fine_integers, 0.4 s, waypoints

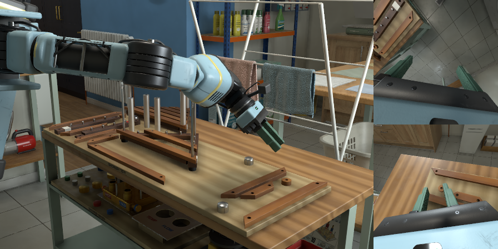R 532 -674 121, 25 -67 -70, -94 -35 -1, 35. L 408 368 273, 0 1 -100, -50 87 0, 110. Base. Camera -451 -1232 510, 71 64 -29, 67 -75 0
53183,-67414,12058,20984,-14573,8821,3531,40849,36810,27312,-8136,30302,83,11000,0,0,0

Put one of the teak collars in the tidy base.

53138,-70670,7658,18869,-16093,8345,3531,40822,36814,27323,-8137,30309,80,11000,0,0,1
